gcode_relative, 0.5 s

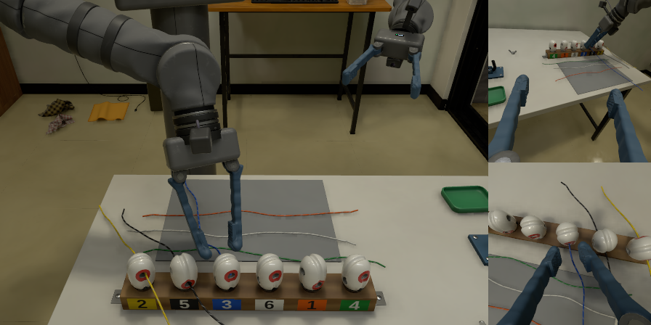R 706 -69 76, 49 3 -87, 5 -100 0, 28. L 444 334 161, 68 -68 -27, -71 -71 0, 124. Camera 1130 -154 520, -79 23 -57, 28 96 0

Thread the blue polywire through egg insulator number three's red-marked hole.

T1 G91 G1 X-34.0 Y-2.6 Z-19.3 A0.1 B-11.4 C1.3 S28.0
